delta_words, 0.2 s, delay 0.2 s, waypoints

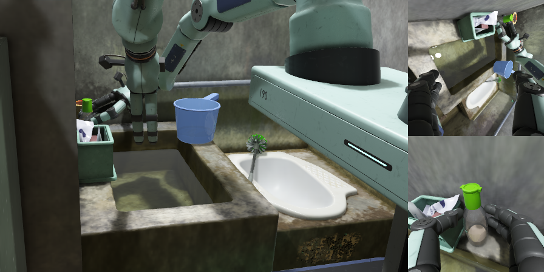R -325 409 1320, -74 40 -55, -54 14 83, 46, tips 0 -37 176, 15 26 178, -15 36 177. L -118 265 1009, -1 74 67, -8 -67 74, 152, tips 0 92 177, 15 -91 178, -15 -91 178. Camera 526, 2 32 95, 100 -5 0

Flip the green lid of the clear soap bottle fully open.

R right 5 up 15 away 5 close 18t500520494i500485495m500485497 L down 4 away 8
